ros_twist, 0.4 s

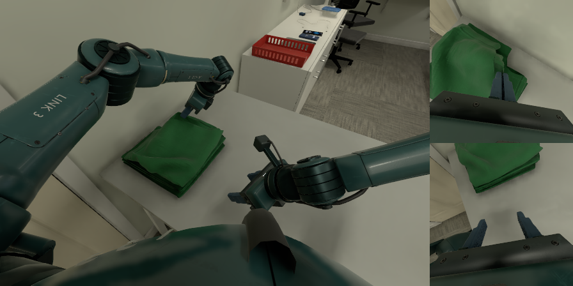R 350 -4 931, 31 48 -82, 84 -54 0, 67. L 597 229 928, -3 59 -81, 100 0 -4, 2. Base. Head 12 48. Camera 106 16 1356, 65 14 -74, 21 -98 0

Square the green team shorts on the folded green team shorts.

right_twist: {linear: {x: 0.000, y: 0.000, z: 0.000}, angular: {x: 0.00, y: 0.00, z: 0.00}}
right_gripper: {position: 0.067}
left_twist: {linear: {x: -0.002, y: -0.016, z: -0.020}, angular: {x: -0.44, y: 0.00, z: -0.03}}
left_gripper: {position: 0.000}
cmd_vel: {linear: {x: 0.000, y: 0.000}, angular: {z: 0.000}}
head: {pan: 0.00, tilt: 0.00}
